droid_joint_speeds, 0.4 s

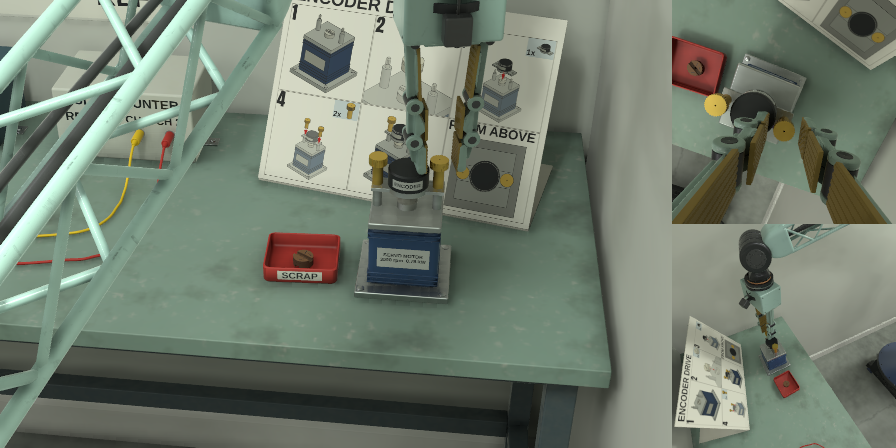R joints 15 70 41 0 69 151, 1071 -288 197, 0 0 -100, 24 -97 0, 36. Torso joints 250. Base. Camera -159 -307 909, 82 10 -56, 12 -99 0

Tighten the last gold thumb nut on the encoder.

[-0.01, -0.04, -0.01, 0.00, 0.05, -0.23, 0.79, 0.000, 0.000, 0.000, 0.000]
